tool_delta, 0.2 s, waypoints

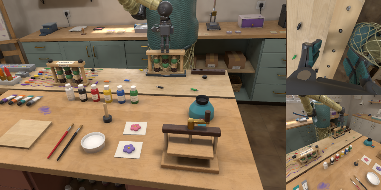R 110 446 1301, 0 100 0, 19 0 98, 72. Base. Camera 1467, -4 51 86, 100 7 0

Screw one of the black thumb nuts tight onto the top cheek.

R469494481500500494500 B500500500
